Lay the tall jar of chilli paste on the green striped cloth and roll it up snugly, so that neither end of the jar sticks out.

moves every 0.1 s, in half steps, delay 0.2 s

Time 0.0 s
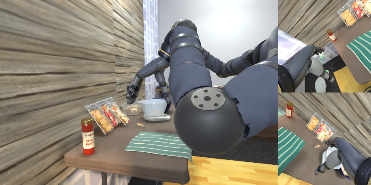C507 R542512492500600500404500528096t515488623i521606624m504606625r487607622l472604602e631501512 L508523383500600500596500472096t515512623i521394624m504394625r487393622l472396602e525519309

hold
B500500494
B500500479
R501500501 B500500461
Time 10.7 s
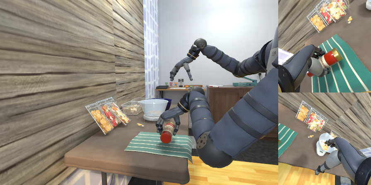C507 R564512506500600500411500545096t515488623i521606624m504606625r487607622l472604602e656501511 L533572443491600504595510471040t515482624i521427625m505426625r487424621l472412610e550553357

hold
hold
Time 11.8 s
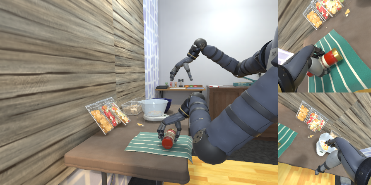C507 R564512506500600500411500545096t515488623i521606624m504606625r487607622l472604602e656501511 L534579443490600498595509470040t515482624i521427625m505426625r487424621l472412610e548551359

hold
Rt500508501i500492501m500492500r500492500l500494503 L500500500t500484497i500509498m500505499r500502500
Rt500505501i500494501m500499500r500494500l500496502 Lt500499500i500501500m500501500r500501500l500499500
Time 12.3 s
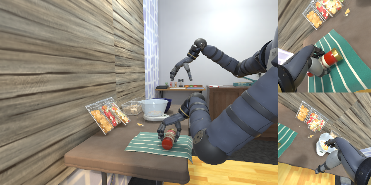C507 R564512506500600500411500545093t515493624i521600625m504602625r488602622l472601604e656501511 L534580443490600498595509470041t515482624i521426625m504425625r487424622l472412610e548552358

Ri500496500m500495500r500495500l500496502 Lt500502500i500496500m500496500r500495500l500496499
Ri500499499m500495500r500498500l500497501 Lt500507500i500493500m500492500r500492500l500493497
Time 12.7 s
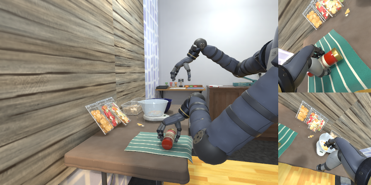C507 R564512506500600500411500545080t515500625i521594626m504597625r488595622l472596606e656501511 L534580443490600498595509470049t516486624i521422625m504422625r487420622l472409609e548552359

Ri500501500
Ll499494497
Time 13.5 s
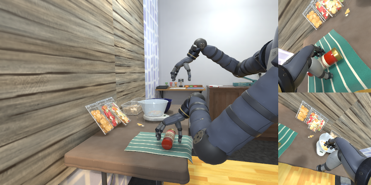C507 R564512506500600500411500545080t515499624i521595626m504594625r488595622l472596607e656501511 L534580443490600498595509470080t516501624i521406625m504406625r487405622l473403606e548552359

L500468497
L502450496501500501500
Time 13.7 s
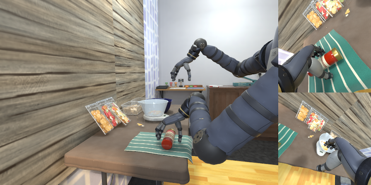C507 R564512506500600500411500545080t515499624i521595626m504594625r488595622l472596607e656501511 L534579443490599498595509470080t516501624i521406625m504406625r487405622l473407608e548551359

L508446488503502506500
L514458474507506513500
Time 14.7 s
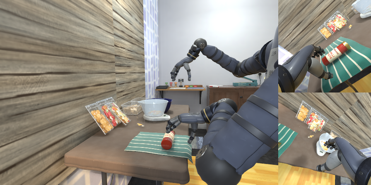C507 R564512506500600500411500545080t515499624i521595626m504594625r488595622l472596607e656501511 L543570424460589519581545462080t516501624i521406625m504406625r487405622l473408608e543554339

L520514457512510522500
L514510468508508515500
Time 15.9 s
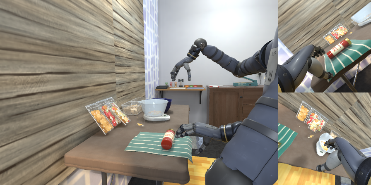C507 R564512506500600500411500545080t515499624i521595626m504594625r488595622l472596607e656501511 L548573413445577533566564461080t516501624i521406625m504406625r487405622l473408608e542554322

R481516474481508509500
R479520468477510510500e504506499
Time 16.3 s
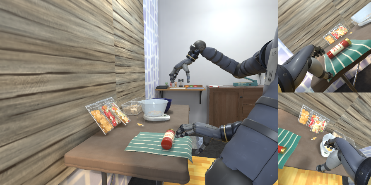C507 R561515501494599488413501549080t515499624i521595626m504594625r488595622l472596607e655503510 L548573413445577533566564461080t516501624i521406625m504406625r487405622l473408608e542554322

R472524452458518511500e500514497
R471524448456518511500e500514497
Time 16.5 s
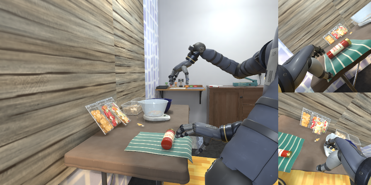C507 R558517497490597478415503552080t515499624i521595626m504594625r488595622l472596607e656503510 L548573413445577533566564461080t516501624i521406625m504406625r487405622l473408608e542554322

R471522442450520511500e502516496
R473520438443524509500e503518494
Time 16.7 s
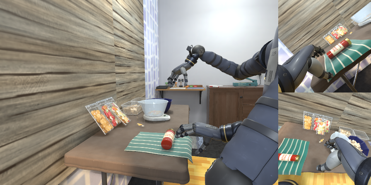C507 R555520491484592464418508557080t515499624i521595626m504594625r488595622l472596607e655505510 L548573413445577533566564461080t516501624i521406625m504406625r487405622l473408608e542554322

R473518438437528506500e503518494
R476516438432530503500e503518494
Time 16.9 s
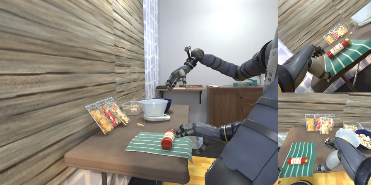C507 R551522484478583449422517561080t515499624i521595626m504594625r488595622l472596607e655507509 L548573413445577533566564461080t516501624i521406625m504406625r487405622l473408608e542554322

R477514440426530500500e505522493
R480510442422532495500e506524492
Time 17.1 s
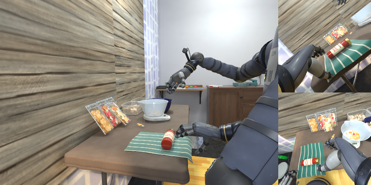C507 R548523476470568433429530563080t515499624i521595626m504594625r488595622l472596607e656509509 L548573413445577533566564461080t516501624i521406625m504406625r487405622l473408608e542554322

R481508447418534491500e509524492
R484508453416534488500e507524490
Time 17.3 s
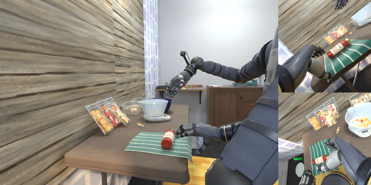C507 R545524469461548421436548560080t515499624i521595626m504594625r488595622l472596607e656512508 L548573413445577533566564461080t516501624i521406625m504406625r487405622l473408608e542554322

R486508458412536483500e509526489
R490508466407536479500e513526488
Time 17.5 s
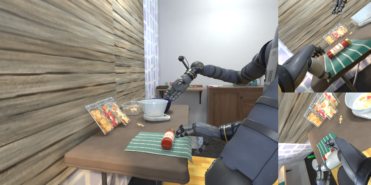C507 R543524462452523415445567550080t515499624i521595626m504594625r488595622l472596607e657514507 L548573413445577533566564461080t516501624i521406625m504406625r487405622l473408608e542554322

R491510473405536476500e513526488
R494514478402536473500e515524486
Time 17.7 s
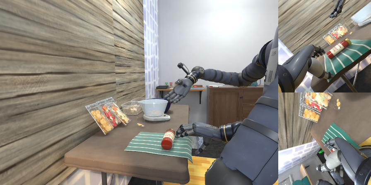C507 R541524458441498419456584530080t515499624i521595626m504594625r488595622l472596607e658517506 L548573413445577533566564461080t516501624i521406625m504406625r487405622l473408608e542554322

R498518486401534472500e516524485
R500524492401532469500
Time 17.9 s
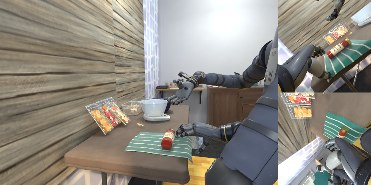C507 R539524455430477433466594503080t515499624i521595626m504594625r488595622l472596607e659520505 L548573413445577533566564461080t516501624i521406625m504406625r487405622l473408608e542554322

R502530496400532467500
R506534500398530466500
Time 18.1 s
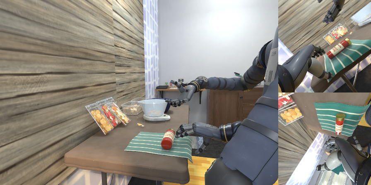C507 R538525454419464455475592470080t515499624i521595626m504594625r488595622l472596607e661523503 L548573413445577533566564461080t516501624i521406625m504406625r487405622l473408608e542554322

R510538502400530467500e521522481
R513542502401530469500
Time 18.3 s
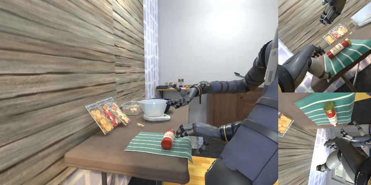C507 R538528455410462480481577440080t515499624i521595626m504594625r488595622l472596607e662525501 L548573413445577533566564461080t516501624i521406625m504406625r487405622l473408608e542554322

R517546501402528470500
R520548501404528472500e522520480
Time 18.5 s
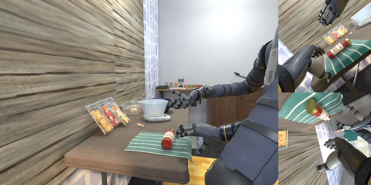C507 R539533456404472504481551416080t515499624i521595626m504594625r488595622l472596607e664527499 L548573413445577533566564461080t516501624i521406625m504406625r487405622l473408608e542554322

R521550502408528473500e521514484
R525550501410528476500e521512484
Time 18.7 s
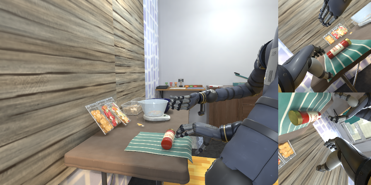C507 R541539457403489523475520405080t515499624i521595626m504594625r488595622l472596607e667530497 L548573413445577533566564461080t516501624i521406625m504406625r487405622l473408608e542554322

R527550500415528478500e522512483
R528548498420528481500e519512482
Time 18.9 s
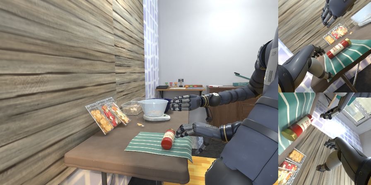C507 R543545458406509534465489407080t515499624i521595626m504594625r488595622l472596607e669532495 L548573413445577533566564461080t516501624i521406625m504406625r487405622l473408608e542554322

R528544498424528483500e519510482
R528542498431528484500e518508484
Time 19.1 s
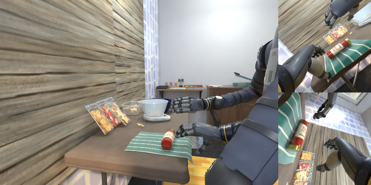C507 R546552458412530537454463420080t515499624i521595626m504594625r488595622l472596607e671533493 L548573413445577533566564461080t516501624i521406625m504406625r487405622l473408608e542554322

R528540498437526487500e516506485
R529536496442526490500e516506488
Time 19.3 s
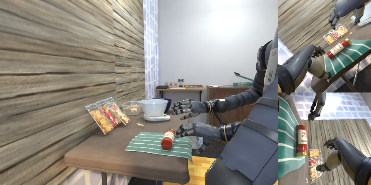C507 R550557458419547535443445439080t515499624i521595626m504594625r488595622l472596607e674534491 L548573413445577533566564461080t516501624i521406625m504406625r487405622l473408608e542554322

R527532497448524491500e513506488
R524528497457522491500e513504488
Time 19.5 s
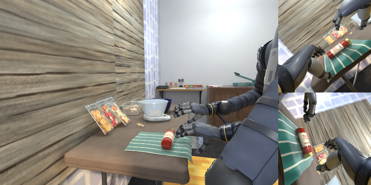C507 R553562458425559530434436460080t515499624i521595626m504594625r488595622l472596607e676535490 L548573413445577533566564461080t516501624i521406625m504406625r487405622l473408608e542554322

R523526498464520493500e510502491
R520522498468518494500e509502492
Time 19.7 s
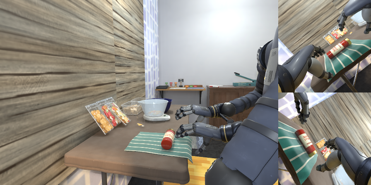C507 R556566457430567524429432480080t515499624i521595626m504594625r488595622l472596607e677535488 L548573413445577533566564461080t516501624i521406625m504406625r487405622l473408608e542554322

R516518499475514496500e507502493
R513512499482510498500e506500495
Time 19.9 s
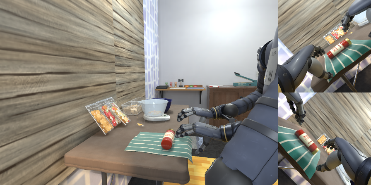C507 R559569457433572519426433496080t515499624i521595626m504594625r488595622l472596607e679536487 L548573413445577533566564461080t516501624i521406625m504406625r487405622l473408608e542554322

R508508500487508498500e504502496
R504504499493506498500e501502499
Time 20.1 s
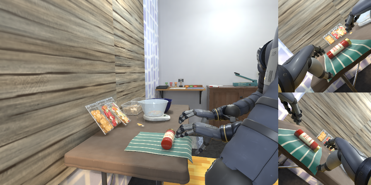C507 R561571456435575515425434507080t515499624i521595626m504594625r488595622l472596607e680536486 L548573413445577533566564461080t516501624i521406625m504406625r487405622l473408608e542554322

R501502499
hold
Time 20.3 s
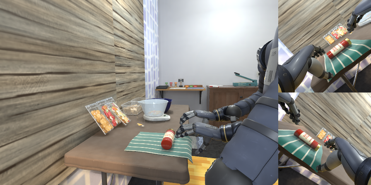C507 R562573456436576513425435513080t515499624i521595626m504594625r488595622l472596607e680536486 L548573413445577533566564461080t516501624i521406625m504406625r487405622l473408608e542554322

hold
R500512500t500505500i500496500m500495500r500495500l500498501 L503512500t499495500i500506500m500505500r500505500l499506501
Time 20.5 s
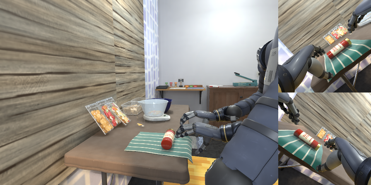C507 R562573456437577512425436515080t515499624i521595626m504594625r488595622l472596607e680536486 L548573413445577533566564461080t516501624i521406625m504406625r487405622l473408608e542554322

R503526500 L503526500l499506501
R504540502t500505500i500496500m500495500r500495500l500497501 L503538500t500495500i500505500m500505500r500505500
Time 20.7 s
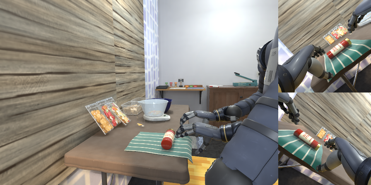C507 R562573456437577512425436515080t515500624i521595626m504594625r488595622l472596607e680536486 L548573413445577533566564461079t516501624i521406625m504406625r487405622l473408608e542554322

R504550502t500505500i500496500m500495500r500495500l501496502 L504548499t500495500i500505500m500505500r500505500e507506496
R501550501i500496500m500495500r500495500l500496501 L501548499t500495500i500505500m500505500r500505500l499497498e506504500
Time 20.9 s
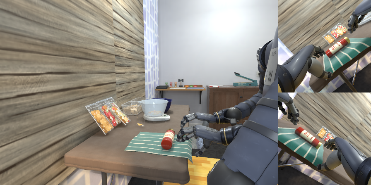C507 R563577456437577512425436515072t515504624i521591626m504590625r488591622l472594607e681537485 L549577413445577533566564461071t515497624i521411625m504411625r487410622l473416611e543554322

R499544501t500504500i500496500m500495500r500495500l500493501 L497542500t500495500i500505500m500505500r500505500l499497498
R490528504t500504500i500496500m500495500r500495500l500496500 L491528502t500495500i500505500m500505500r500505500l499497498
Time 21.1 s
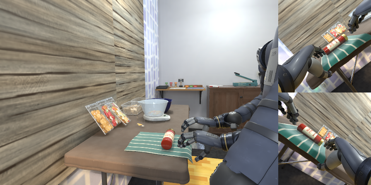C507 R563583456437577513425436515066t515506624i521589626m504587625r488587622l472592608e681539482 L549582413445577533566564461065t515494624i521414625m504414625r487413622l473417611e544555322

R480512508t500504500i500496500m500495500r500495500l500500499 L484512504t500495500i500505500m500505500r500505500l499495498
R477500507t500504500i500496500m500495500r500495500l499503498 L481500503t500496500i500505500m500505500r500505500l499492498
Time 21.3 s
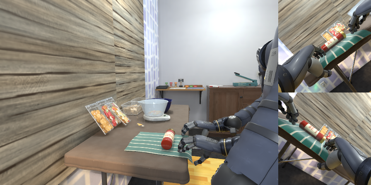C507 R563587457437577513425436515062t515508624i521586626m504584625r488584622l473584611e681542480 L549587413445577533566564461059t515491624i521417625m504417625r487416622l473417611e545556321

R483494505t500504500i500496500m500495500r500495500l499504498 L484494504t500496500i500505500m500505500r500505500
R491484502t500504500i500495500m500495500r500495500l499504498 L493484501t500496500i500505500m500505500r500505500
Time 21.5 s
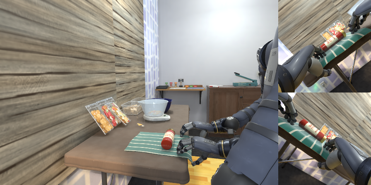C507 R560587458437576513425435514056t515511624i521583626m504581625r488581622l474582611e680543479 L547587413445577533566564461052t515488624i521421625m504420625r487419622l473416611e545555321

R499476501t500504500i500495500m500495500r500495500l499503498 L499476499t500496500i500505500m500505500r500505500
R503472500t500504500i500495500m500495500r500495500l499508498 L501472499t500496500i500505500m499505500r500505500
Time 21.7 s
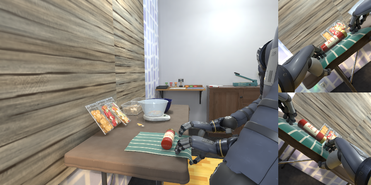C507 R558587458437577513425436515051t515513624i521581626m504578625r488578622l473583611e679544479 L545586414445577533566564461047t515486624i521424625m505423625r487422622l472410609e544555321

R504472499t500504500i500495500m500495500r500495500 L503474497t500496500i500505500m499505500r500505500e491494505
R503476500t500504500i500494500m500495500r500495500 L503478497t500496500i500505500m500505500r500505500
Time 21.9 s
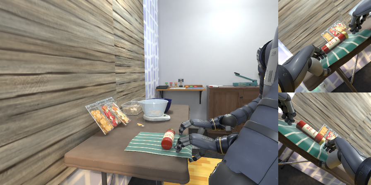C507 R559584458437577513425436515045t515516624i521577626m504575625r488575622l473583611e678543481 L545583413445577533566564461041t515483624i521427625m504427625r487426622l472410609e543554321

R503484500t500504500i500494500m500495500r500495500 L503484497t500496500i500505500m500505500r500505500
R504492499t500504500i500494500m500495500r500495500 L503492497t500496500i500505500m500505500r500505500
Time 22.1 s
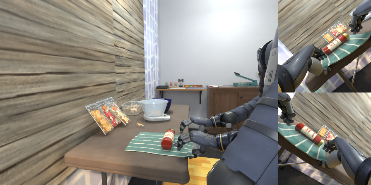C507 R559581458437577513425436515040t515518624i521574626m504571625r488571622l472589609e679541482 L546581413445577533566564461036t515481624i521430625m504430625r487429622l472410609e542554321

Rt500504500i500494500m500495500r500495500 Lt500496500i500505500m500505500r500505500
R503500500t500504500i500494500m500495500r500495500 L503502497t500496500i500505500m500505500r500505500
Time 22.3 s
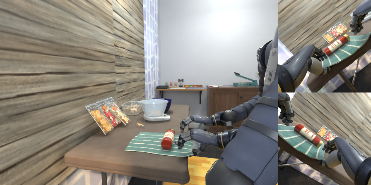C507 R559579458437577512425436515034t515521624i521570626m504568625r488568622l472590609e679540483 L546579413445577533566564461030t515478624i521434625m504433625r487432622l472410609e542553321

R503502500t499504500i500494500m500495500r500495500 Lt500496500i500505500m500505500r500506500
R504502499t499504500i500494500m500495500r500495500 L503502497t500495500i500505500m500505500r500506500
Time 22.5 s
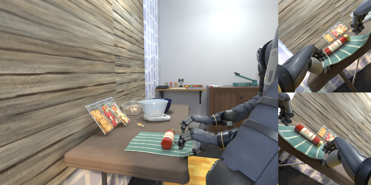C507 R560579458437577513425436515028t516523625i521566626m504565625r488565622l472590609e679540483 L546579413445577533566564461024t515476624i521437625m504436625r488435622l472410609e542554321

R504502499t500505500i500494500m500495500r500495500 L504502499t500495500i500505500m500505500r500506500
R503502500t500505500i500494500m500495500r500495500 L503502497t500495500i500505500m500505500r500506500
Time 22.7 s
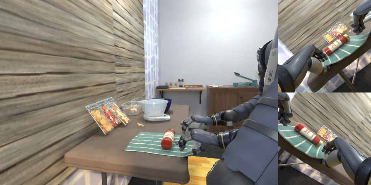C507 R560579458437577513425436515022t515525625i521562626m504562625r488562622l472590609e679540483 L547579412445577533566564461019t515474625i521440625m504440625r488439622l472410609e542554321

R503502500t500505500i500493500m500495500r500495500 L501502499t500496500i500506500m500505500r500506500
R503502500t500504500i500493500m500495500r500495500 L501502499t500495500i500506500m500505500r500506500
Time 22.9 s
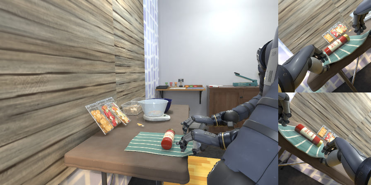C507 R560580458437577513425436515015t515528625i521559626m504559625r488559622l472590609e680540483 L547580412445577533566564461012t515470625i521443626m504443625r488443622l472410609e543554321

R504502499t500505500i500493499m500495500r500495500 L504502499t500495500i500506499m500505500r500506500
Rt500505500i500493498m500495500r500494500 L503502497t500495500i500506499m500506500r500505499
